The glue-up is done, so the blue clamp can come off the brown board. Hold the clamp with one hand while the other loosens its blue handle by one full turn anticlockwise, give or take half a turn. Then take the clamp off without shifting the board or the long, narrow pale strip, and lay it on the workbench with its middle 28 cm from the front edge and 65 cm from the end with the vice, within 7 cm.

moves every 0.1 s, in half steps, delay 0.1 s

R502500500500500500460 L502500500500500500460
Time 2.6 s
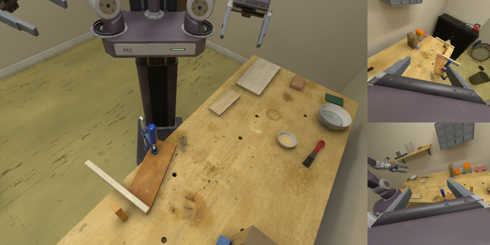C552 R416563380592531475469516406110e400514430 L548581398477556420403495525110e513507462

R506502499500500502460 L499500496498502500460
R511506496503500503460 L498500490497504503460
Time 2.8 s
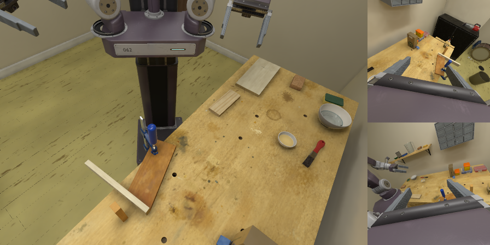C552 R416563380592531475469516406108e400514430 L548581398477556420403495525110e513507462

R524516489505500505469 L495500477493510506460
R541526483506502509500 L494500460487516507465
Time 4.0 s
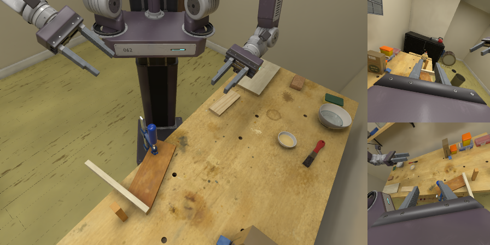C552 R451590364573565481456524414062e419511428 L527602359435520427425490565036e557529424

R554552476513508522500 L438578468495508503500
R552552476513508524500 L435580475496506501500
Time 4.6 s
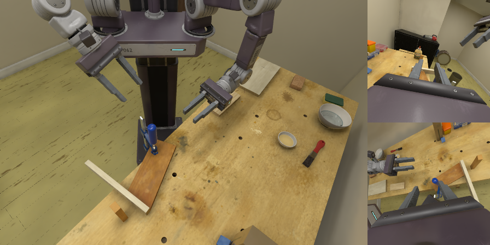C552 R467606357554583486444523421062e427513421 L508627352429516432430491571036e555550405

R534546487511510524500 L434586516501504494500
R530544487511510524500 L437586522503506493500
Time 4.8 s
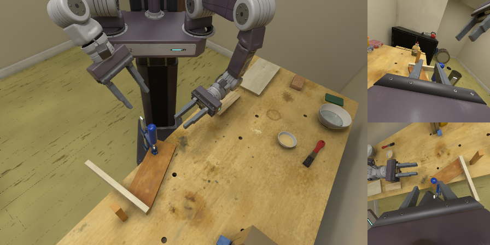C552 R472612355543590489438520424062e433516415 L499638353427518434432493573036e549563397

R524542489509510525500 L438584528503506493500
R521542491509510525500 L440584533502506491500
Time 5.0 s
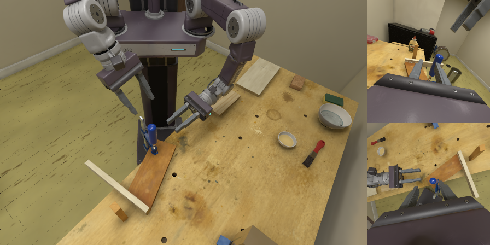C552 R474616354536593491434518427062e435517413 L494645355426519435433493574036e547567395

R517540494509510523500 L441584541504506489500
R513538495509510523500 L445582549504506489500
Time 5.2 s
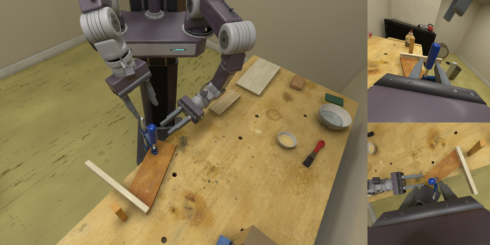C552 R476621352527596493430515430062e439520409 L488655359426522437434495575036e543575393

R507536496507510525500 L450580552504508489500
R504534499505510525500 L455578557504508489500
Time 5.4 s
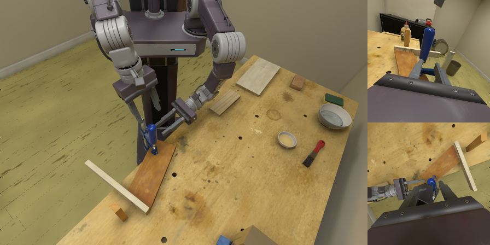C552 R478625352518598496427511433062e443524406 L482664364425526439436496577036e537583391

R502530502505510522500 L462568553504506489500
R500524502506508517500 L471556547504506489500
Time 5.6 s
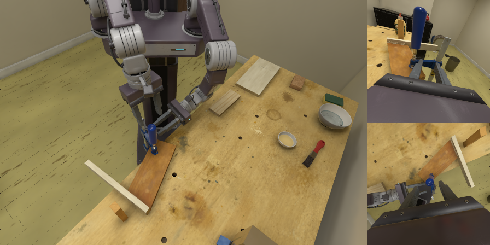C552 R478629351509600497424505436062e448527404 L477672370424529441438498579036e533590391

R498516502505506513500 L479540537502506491500
R497510503502502508500 L487524525
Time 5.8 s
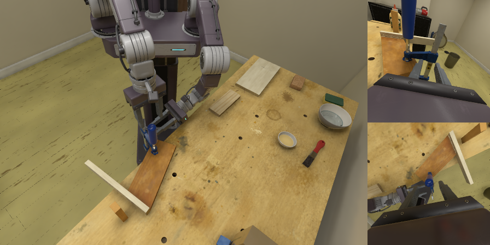C552 R478631352503600500422502438062e451531402 L474678374424533443440499580036e529595391

R497504503501502504500 L493512514
L497502505500500498500
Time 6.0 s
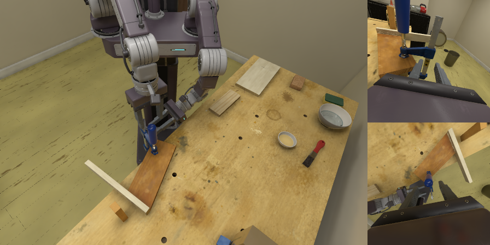C552 R478632352500600500421500438062e452532401 L473680376424533444440499580036e528598392

hold
hold
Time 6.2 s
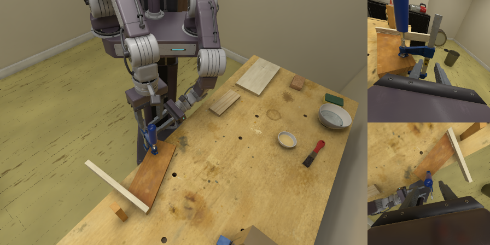C552 R478632352500600500421500439062e452533401 L473680376424534444440500580036e527598392

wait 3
R499498504 L499498504
hold
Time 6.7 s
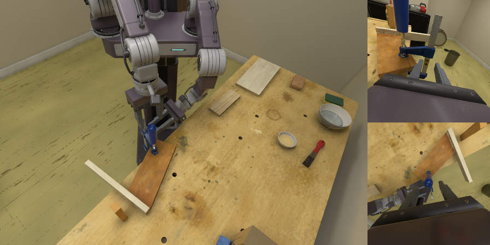C552 R478632352500600500421500439062e452532401 L473680376424534444440500580036e527598392

L498498502
hold
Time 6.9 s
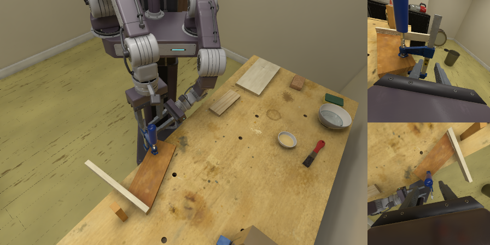C552 R478632352500600500421500439062e452532401 L473680377424534444440500580036e527598392

hold
R498506500 L495504495500500500496
R500516500 L489510488500502500500
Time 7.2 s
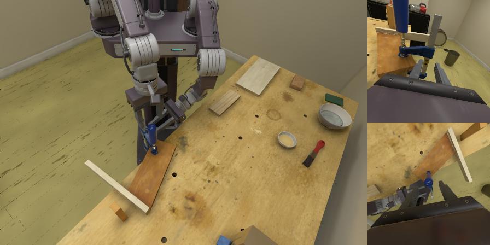C552 R478633352500600500421500439062e452533401 L473680376424534444440500580036e526598392

R500532502 L479518480
R502546502 L470522474500502500500
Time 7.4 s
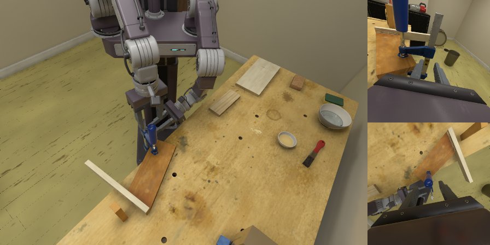C552 R478635351500600500421500439062e453534399 L471682374424534445441500581032e524599392

R502548500 L466520477
R500544500 L469514480
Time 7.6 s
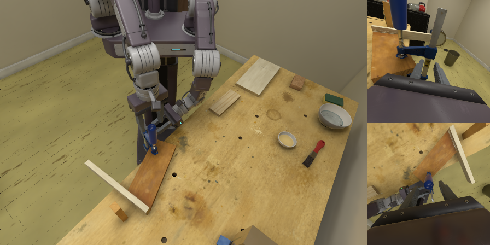C552 R478639352500600500421500439062e453536398 L469684372423534445442500581032e521600392

R498530502498498500500 L477510487
R499516504 L486506493
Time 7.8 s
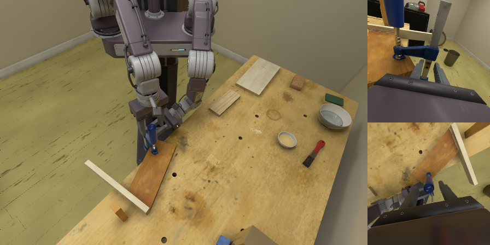C552 R478644351500600500421500439062e454538397 L465686369423534445442500581032e517601392

R501506504 L493502497
R498502502500500500460 L495500497500500500468
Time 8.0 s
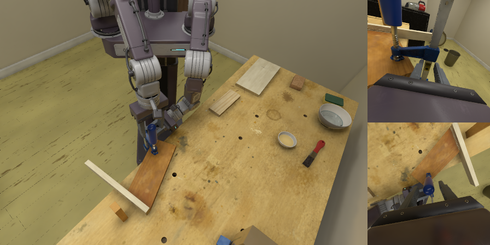C552 R478646351500600500421500438062e455539396 L464687369424534445442500581032e515602393

R498500498500500500460 L497500497
R498500498500500500460 L499500496
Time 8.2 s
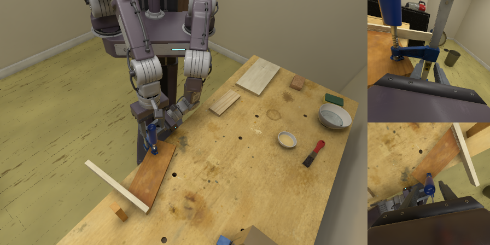C552 R479647352499600500421499438051e455540396 L464687369424534445441500581031e515602393

R498498502500500498490 L498500500
R498498502500500498490
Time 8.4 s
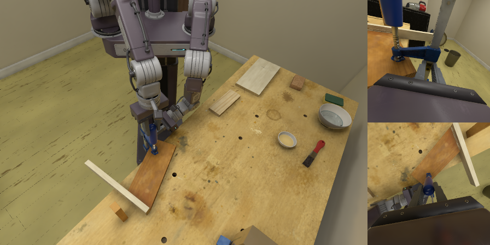C552 R478647351499600500421499438031e455540396 L464687368424534445441500581019e515601393

R498498502500500500490
hold
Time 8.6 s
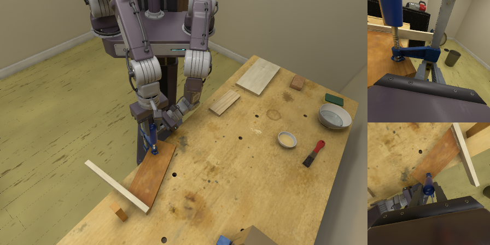C552 R478647351500600500421500438031e455539396 L464687368424534445441500581019e515601393

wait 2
R498498502500478500500
R498498502500454500500
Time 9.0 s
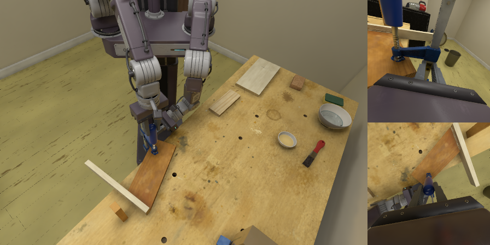C552 R478647351500600500423500437031e455539396 L464687368424534445441500581019e515601393

R498498502500426500500
R498498502500406500500
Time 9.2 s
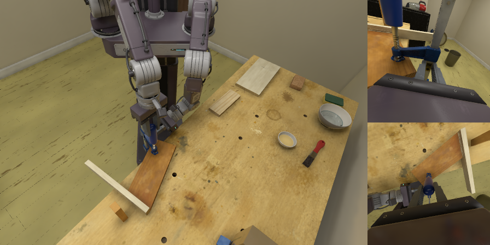C552 R478647351500600500438500421031e455539396 L464687368424534445441500581019e515601393

R500498500502398500500
R500500502502396500500
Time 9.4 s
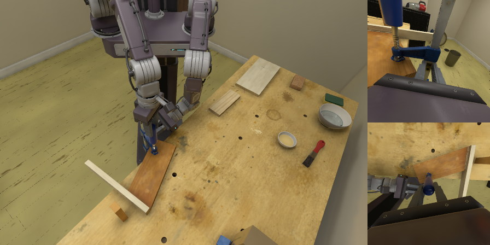C552 R478647351500600499471499404031e455539396 L464687368424534445441500581019e515602393

R500498502502394500500
R498498502500394500500 L498498500500502500500
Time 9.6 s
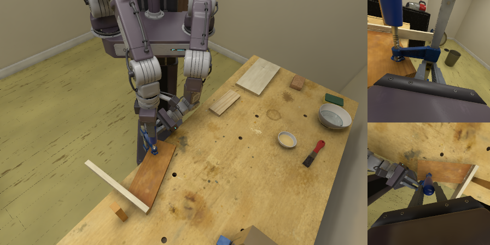C552 R478647351500600499510500400031e455539396 L464687368424534445441500581019e515601393

R498498502502396500500
R500498502502396500500
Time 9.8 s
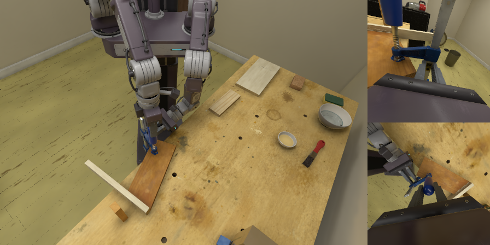C552 R478647351500600499548499412031e455539396 L464687368424534445441500581019e515601393

R501498504502394500500 L498498502
R499498504500394500500
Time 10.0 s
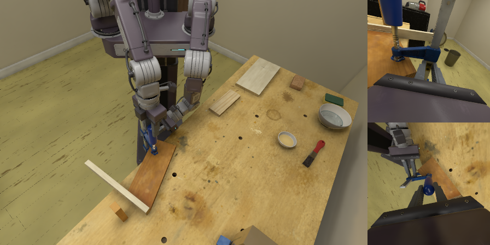C552 R478647351500600500578500437031e455539396 L464687368424534445441500581019e515601393

R499498504500394500500
R501498504502394500500
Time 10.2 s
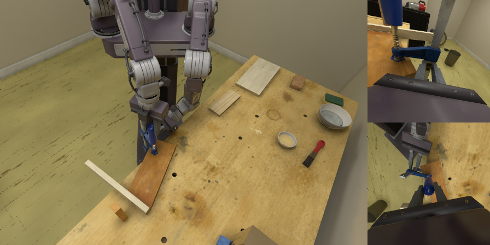C552 R478647351500600499596500472031e455539396 L464687368424534445442500581019e515601393

R501498504502396500500
R501498504500396500500
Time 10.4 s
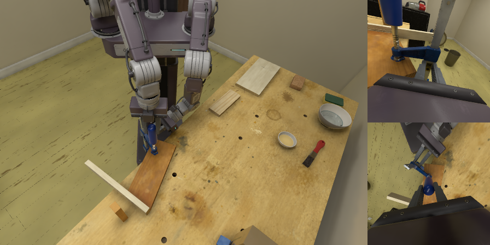C552 R478647351500600500598500521031e455539396 L464687368424534445442500581019e515601393

R499498504500394500500
R499498504502394500500
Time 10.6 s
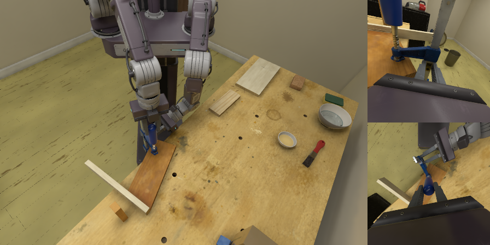C552 R478647351500600500582501557031e455539396 L464687368424534445442500581019e515602393

R498498502502396500500
R501498504502396500500
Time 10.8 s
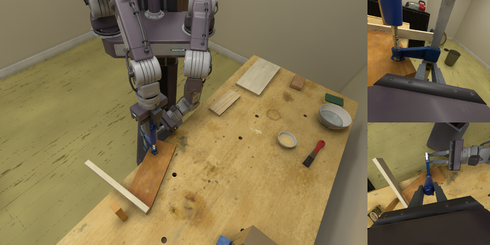C552 R478647351500600500562500578031e455539396 L464687368424534445442500581019e515601393

R501498504500394500500
R501498504500394500500
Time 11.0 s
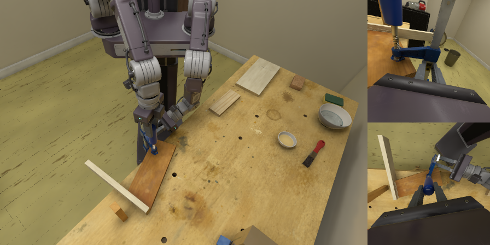C552 R478647351500600500518500598031e455539396 L464687368424534445442500581019e515601393

R499498504502394500500
R499498504502394500500
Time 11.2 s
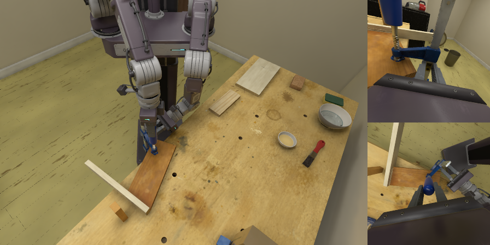C552 R478647351500600500478500598031e455539396 L464687368424534445442500581019e515601393

R499498504502396500500
R499498504502396500500
